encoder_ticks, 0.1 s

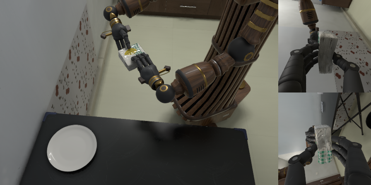R joints 21 3 54 80 -91 74, 538 -41 898, -4 98 -21, 1 -21 -98, 36, tips 0 -28 145, 23 26 147, 0 26 146, -23 26 147. L joints 12 5 64 87 -85 -103, 524 58 904, 10 -98 -16, -2 16 -99, 27, tips 0 23 145, 23 -21 147, 0 -21 147, -23 -20 146. Torso joints 881. Camera 808 750 1713, -22 -53 -82, -93 37 1
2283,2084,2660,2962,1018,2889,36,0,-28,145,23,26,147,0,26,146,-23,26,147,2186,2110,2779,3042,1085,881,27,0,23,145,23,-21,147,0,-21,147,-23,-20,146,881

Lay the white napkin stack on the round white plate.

2279,2084,2678,2947,1017,2901,33,0,-25,145,23,24,147,0,23,146,-23,22,147,2186,2110,2780,3042,1086,881,11,0,10,140,23,-14,145,0,-13,145,-23,-13,144,881
